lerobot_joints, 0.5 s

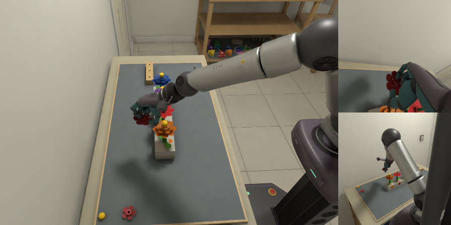R joints -7 43 -30 91 -107 -13 138, 675 -148 196, 18 10 -98, 86 -51 11, 19, tips 17 23 107, 17 69 107, 7 45 66, -10 42 59, -22 40 54. Torso joints 728. Base. Camera 630 415 819, -5 -69 -72, -100 6 2
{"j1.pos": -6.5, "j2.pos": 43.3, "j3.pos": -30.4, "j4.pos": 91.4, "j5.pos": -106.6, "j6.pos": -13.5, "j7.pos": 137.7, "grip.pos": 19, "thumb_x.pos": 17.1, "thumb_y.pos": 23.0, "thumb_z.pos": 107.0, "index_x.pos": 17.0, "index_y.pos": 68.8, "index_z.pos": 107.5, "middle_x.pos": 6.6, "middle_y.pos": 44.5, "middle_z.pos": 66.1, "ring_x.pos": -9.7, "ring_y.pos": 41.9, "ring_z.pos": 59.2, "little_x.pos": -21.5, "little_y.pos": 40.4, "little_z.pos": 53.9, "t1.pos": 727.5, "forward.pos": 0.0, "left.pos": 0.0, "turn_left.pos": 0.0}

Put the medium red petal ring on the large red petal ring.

{"j1.pos": 6.0, "j2.pos": 39.7, "j3.pos": -28.6, "j4.pos": 94.7, "j5.pos": -103.9, "j6.pos": -14.9, "j7.pos": 129.7, "grip.pos": 4, "thumb_x.pos": 16.8, "thumb_y.pos": 25.7, "thumb_z.pos": 105.5, "index_x.pos": 17.4, "index_y.pos": 64.9, "index_z.pos": 106.3, "middle_x.pos": 6.6, "middle_y.pos": 44.5, "middle_z.pos": 66.0, "ring_x.pos": -9.8, "ring_y.pos": 41.1, "ring_z.pos": 59.8, "little_x.pos": -21.3, "little_y.pos": 40.4, "little_z.pos": 53.8, "t1.pos": 727.1, "forward.pos": 0.0, "left.pos": 0.0, "turn_left.pos": 0.0}
